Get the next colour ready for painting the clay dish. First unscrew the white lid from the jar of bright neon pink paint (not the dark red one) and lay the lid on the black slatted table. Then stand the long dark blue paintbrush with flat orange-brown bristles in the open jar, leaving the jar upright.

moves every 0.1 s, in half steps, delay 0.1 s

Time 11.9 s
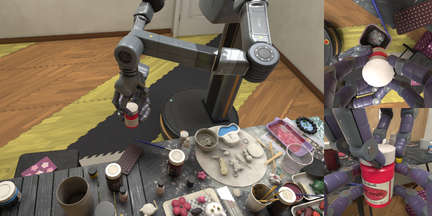C546 R481692427492514401400500508054t522464676i522537676m478537676r478463676e497632585 L481677425500600500430500429031t524524675i522474675m478475675r478525675e590614422

Rt500506498i500492498m500492498r500508498 Li502545477m502545476r502455476
Rt500520494i500472492m500473492r500527492 Li503545477m503545476r503455476
Rt500532489i500456482m500457483r500543483 Li503545477m503545476r503455476
Rt500535486i500452478m500453478r500548478 L500498500500496500500i503545477m503545476r503455476
Rm500453479r500547479 L500498500500482500500t497470486i503545477m503545476r503455476
L500498500498466499500i503545477m503545476r503455476
Rt500533487i500452478 L500498500498444499500i503545476m503545475r503455475
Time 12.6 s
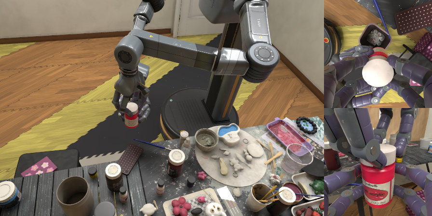C546 R481692427492514401400500508048t522467675i522535675m478534675r478467675e497632585 L481677425500600500434500425031t524524675i522474675m478475675r478525675e590614423

Ri500450477m500451477r500544481 L500498500500426500500i503545476m503545475r503455475
L503498500500414500500i503544477m503545476r503455476
Rt500530489i500448475m500448475r500542483 L503498500500408500500i503544477m503545476r503455476
L503498500500406500500i503545477m503545476r503455476
Ri500449476m500450476 L502498501498408499500i503545476m503545475r503455475
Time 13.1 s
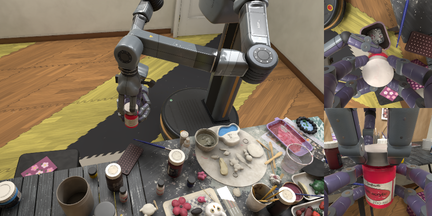C546 R482692427494514401400499506048t522469674i522536676m478536676r478468674e496630584 L481677425500600500493500400031t524524675i522475675m478475675r478525675e589616423

L500498500498410499500i503545476m503545475r503455475
L500498500500414500500i503545476m503545475r503455475
L502498501500422500500t497469486i503545477m503545476r503455476
L502498501501432498500i504545477m504545476r503455476
L502498501501450498500i504545476m504545475r504455475
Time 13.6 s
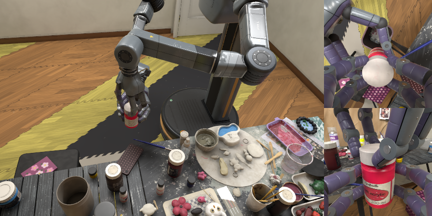C546 R481692427492514401400500508048t522468675i522535676m478535675r478467674e497632585 L481677425500600500563500422031t524524675i522475675m478475675r478525675e590619424

Rm500452478r500545481 L502498501500468500500i504545476m504545475r504455475
L502498501500484500500i504545476m504545475r504455475
Li504545477m504545476r504455476
Li504545477m504545476r504455476
Li504545476m504545475r504455475
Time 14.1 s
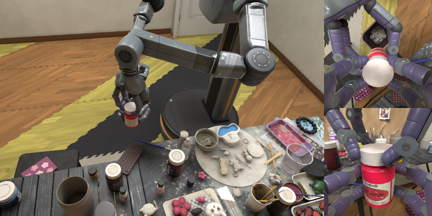C546 R481692427492514401400500508048t522468675i522535676m478534675r478467675e497632585 L481677425500600500586500448031t524524675i522475675m478475675r478525675e589620425

Rt500525491i500461485m500462485r500535487 Li504545476m504545475r504455475
Rt500509498i500486497m500486497r500513497 Li504545476m504545475r504455475
Rt500499500i500501500m500501500r500499500 Li504545476m504545475r504455475
Rt500498500i500502500m500502500r500499500 Li504545476m504545475r504455475
Rt500498500i500503500m500503500r500498500 Li504545476m504545475r504455475
Rt500497500i500504500m500504500r500497500 Li504545476m504545475r504455475
Rt500488500i500511500m500511500r500488501 Li504545476m504545475r504455475
Rt500486500r500486501 Li504545476m504545475r504455475
Rt500491500r500490500 Li505545476m504545475r504455475
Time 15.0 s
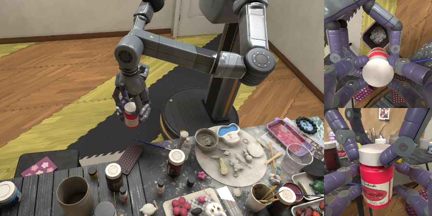C546 R481692427492514401400500508063t522460675i522542676m478541676r478460675e497632585 L481677425500600500585500448031t524524675i522475675m478475675r478525675e589620425

Rt500498501m500503500r500497500 Li505545477m505545475r504455475
R502498501 L501498498i505545477m505545475r505455475
R501498508 L502498490i505545477m505545475r505455475
R501496516m500501500r500501500 L506498477i505545477m505545475r505455475
R501494530 L512500459i505545477m505545475r505455475
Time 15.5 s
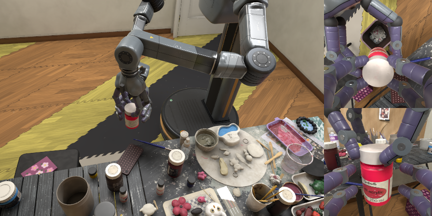C546 R481692428492514401400500508078t522452676i522549676m478548676r478451676e497632586 L482677424500600500585500448031t524524675i522475675m478475675r478525675e590620425

R505490542 L520500441i505545477m505545475r505455475
R504488554 L523500426t496469486i505545477m505545475r505455475
R505484562500498500500 L525502415i505545477m505545475r505455475e517470490
R503480573501496498500 L526502411i505545477m505545475r505455475
R498476579503496500500 L528500412i505545477m505545476r505455475
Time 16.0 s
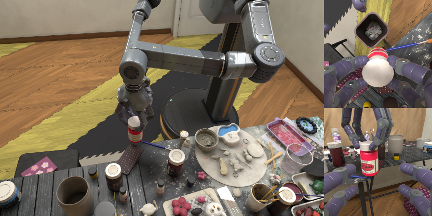C546 R482689442492515401400500508078t522452676i522549676m478548676r478451676e492634601 L487678404500600501585500448031t523524675i522475675m478475675r478525675e594614422

R493468586504494501500 L527502414i505545477m505545476r505455475
R492462592507490500500 L527502414i505545477m505545475r505455475
R487458596510488500500 L525500415i505545477m505545475r505455475
R485456597511488498500 L524502421i505545477m505545476r505455475
R484456599511488498500 L520504436i505545477m505545476r505455475
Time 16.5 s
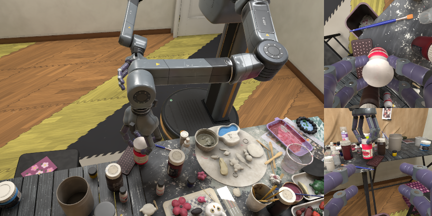C546 R480679467499522402400500501078t522452676i522549676m478548676r478451676e483620624 L494679380500600501585501448031t523524675i522475675m478475675r478525675e595611422

R485456597510488500500 L517506451i505545477m505545476r505455475
R486460586510488500500 L509510470i506545477m505545475r505455475
R489468571508490499500 L504514488i506545477m505545475r505455475
R493480549506492499500 L501518496i506545477m505545475r505455475
R494488530504494501500 L501518498i506545477m506545475r505455475
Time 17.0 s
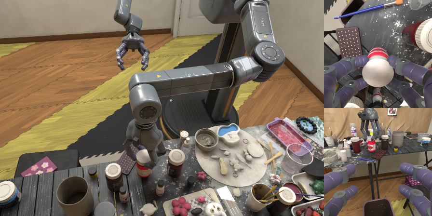C546 R477669490507529405400501493078t522452676i522549676m478548676r478451676e478589638 L497683371500600501585500448031t523524675i522475675m478475675r478525675e593613422

R495494514 L500516500i506545477m506545475r506455475
L502514501i506545477m506545475r506455475
L500518503i506544477m506545476r506455475
Li506544477m506545476r506455475
L500520500i506544477m506545475r506455475
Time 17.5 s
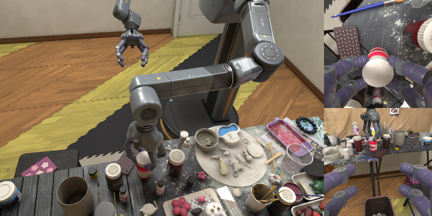C546 R477668493509531405400500491078t522452676i522549676m478548676r478451676e478583638 L497685371500600500585500448031t523524675i522475675m478475675r478525675e593613422

Li506544477m506545475r506455475
Li506544477m506545475r506455475
Li506544477m506545475r506455475
Li506544478m506545476r506455475
Li506544478m506545476r506455475
R498500496 Li506544478m506545476r506455475
R497502493 Li506544478m506545476r506455475
Li506544478m506545476r506455475
Li506544478m506545476r506455475
R498500499 Li506544478m506545476r506455475
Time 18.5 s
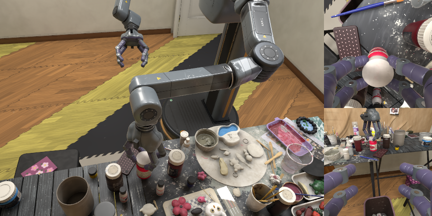C546 R477668492509531405400500491078t522452676i522549676m478548676r478451676e478583638 L497685371500600500585500448031t523524675i522475675m478475675r478525675e592614422

Li506544478m506545476r506455475
L499524502i506544478m506545476r506455475
L499534502i506544478m506545476r506455475
L499540502501492498500t499468485i500545476r500456477
L499540502501476498500
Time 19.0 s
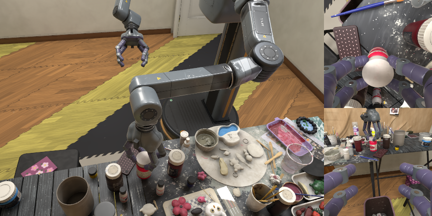C546 R477668492509530405400500491078t522452676i522549676m478548676r478451676e478583638 L497685371499600500585500448031t523524675i522475675m478475675r478525675e592614422

L500540500501454498500
L502540501501436498500
L502538501501420498500
L502540501501410498500
L500540500503406500500
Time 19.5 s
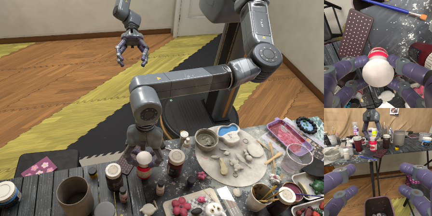C546 R477668493509530405400500491078t522452676i522549676m478548676r478451676e478583638 L497685371499600499600501493030t525524675i522475675m478476675r478525675e592616423

L502540501503404500500e501516506
L502540501501404498500e497518505
L500540500501404498500e497520508
L500540500503404500500e497522508
L502540501503404500500e497522508
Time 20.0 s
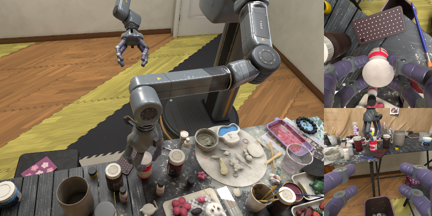C546 R477668493509530405400500491078t522452676i522549676m478548676r478451676e478583638 L497685370499600499561501579030t525524675i522475675m478476675r478525674e592618424

L502540501501404498500e496526509
L499540502501404498500e496524509
L499540502501404498500
L502540501503402500500
L502540501503402500500
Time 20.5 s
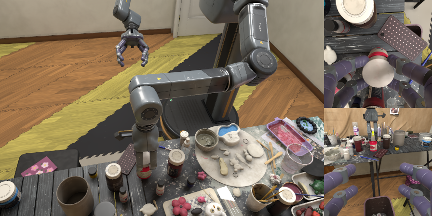C546 R477668493509530405400500491078t522452676i522549676m478548676r478451676e478583638 L497684371499600499475501597030t525524675i522475675m478476674r478525674e591622425

L500540500501404498500
L499540502501404498500
L500540503501404498500
L502540501504410498500e492526514
L502540501504422498500e491522513
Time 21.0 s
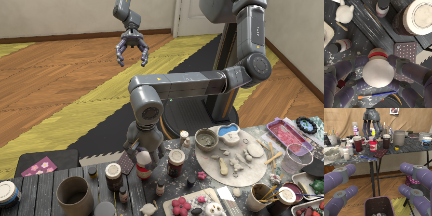C546 R477668493509530405400500491078t522452676i522549676m478548676r478451676e478583638 L497684371499600499409499540030t525524675i522475675m478476674r478525674e589628428

L500538503501440498500e494522513
L500538503501458498500e498520510
L500534503501474498500
L500522503
L502512501
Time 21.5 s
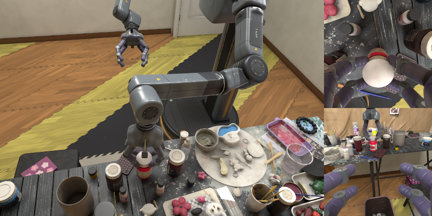C546 R477668492509530405400500491078t522452676i522549676m478548676r478451676e478583638 L497684371499600498400499499030t525524675i522475675m478476674r478525674e588631430

L500502500
L500496503
L500492503
L500490500
L500490500
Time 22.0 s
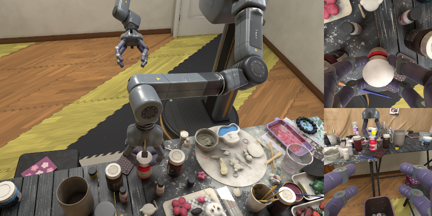C546 R477668492509531405400500491078t522452676i522549676m478548676r478451676e478583638 L498683371500600499400500499030t525524675i522475675m478476675r478525675e588631430

L500494500
Lt497471487i500542479m500541479r500458479
Lt497477491i500535485m500534485r500466485
Lt497478491i500533486m500532486r500468486
hold
L500498500
L500492500
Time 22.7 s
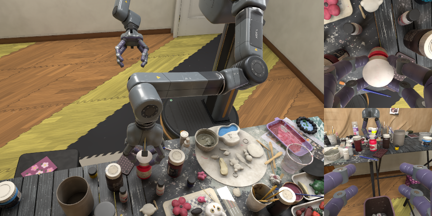C546 R477668492509531405400500491078t522452676i522549676m478548676r478451676e478583638 L498682371500600499400500499031t524525675i522475675m478475675r478526675e588630430

L499484502
L493474503500504500500
L480468503497512505500
L462466505491522509500
L440468509486534512500
